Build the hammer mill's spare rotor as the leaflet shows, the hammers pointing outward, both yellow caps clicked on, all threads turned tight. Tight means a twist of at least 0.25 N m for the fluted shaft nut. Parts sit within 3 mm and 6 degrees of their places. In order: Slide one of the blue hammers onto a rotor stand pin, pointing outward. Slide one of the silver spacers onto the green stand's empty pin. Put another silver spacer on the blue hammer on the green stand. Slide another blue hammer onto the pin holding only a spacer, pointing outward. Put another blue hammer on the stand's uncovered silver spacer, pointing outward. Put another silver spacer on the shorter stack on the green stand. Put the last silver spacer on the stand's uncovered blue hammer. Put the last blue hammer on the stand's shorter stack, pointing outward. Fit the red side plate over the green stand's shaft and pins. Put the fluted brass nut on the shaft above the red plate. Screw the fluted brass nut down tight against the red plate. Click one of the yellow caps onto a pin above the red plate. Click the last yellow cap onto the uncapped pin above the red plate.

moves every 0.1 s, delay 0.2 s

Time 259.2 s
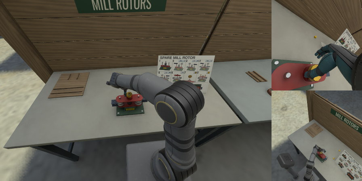C549 R489629364500600499550501587059t518498604i518570605m503569605e525549286 E494549

R519500490t492510500
R514501483t488506501
R505502479t486498501
R495502479t486490502
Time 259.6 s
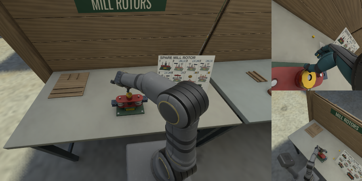C549 R495629365500600499551500586042t528516603i518570605m503569605e527548283 E494549

R486503482t485484501
R480503490t490480501
R477502498t498480501
R481501508t502485500
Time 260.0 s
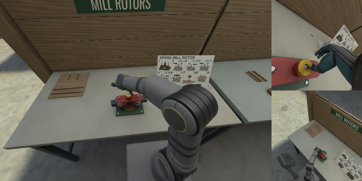C549 R495629359500600499550501586034t508523603i518570605m503569605e527547280 E494549

R487500514t506492501
R495500518t509498501
R502500520t512503502
R511500518t512508502
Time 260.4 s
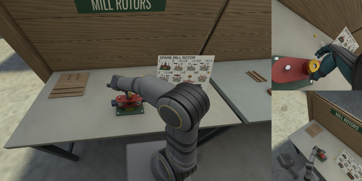C549 R490629360501600499550501587058t501500603i518570605m503569605e526548283 E494549

R518501514t507512501
R522500505t501515500
R522500497t494516500
R519501489t489515500
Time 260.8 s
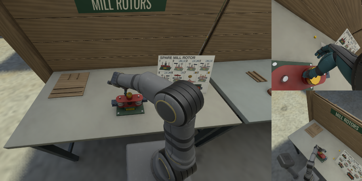C549 R491629365500600499550501587061t521496604i518570605m503569605e526549286 E494549

R514502482
R505503478t481500501
R494503478t484490502
R485503484t486483502
